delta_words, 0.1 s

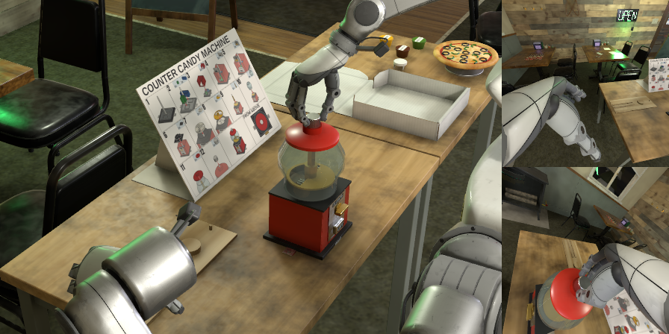R 126 794 1436, -2 100 -4, -94 -3 -33, 25, tips 15 30 134, 26 72 135, 7 71 136, -12 67 131. L -154 699 798, 22 84 50, 91 0 -40, 104, tips 9 10 133, 25 -112 135, 6 -113 135, -11 -113 131. Base. Camera 1092, 0 54 84, 100 0 0

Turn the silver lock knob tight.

R up 2 tipaway 0 open 4t499496500i500504500m500505500r500505500 L right 0t500500500m500500500 B500500500
